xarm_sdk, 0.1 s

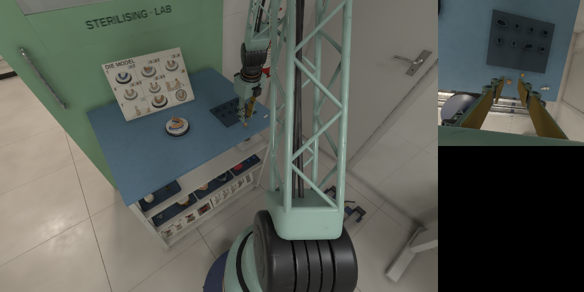R 598 -406 77, 7 -8 -99, 2 -100 8, 42. Base. Camera 42 166 761, 52 -38 -77, -58 -81 0
arm.set_servo_cartesian([597.6, -406.3, 77.4, 175.1, -3.8, 1.3])
arm.set_gripper_position(204)
base.move(0.0, 0.0, 0.0)

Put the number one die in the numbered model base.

arm.set_servo_cartesian([602.2, -405.8, 69.2, 179.3, -0.4, -0.7])
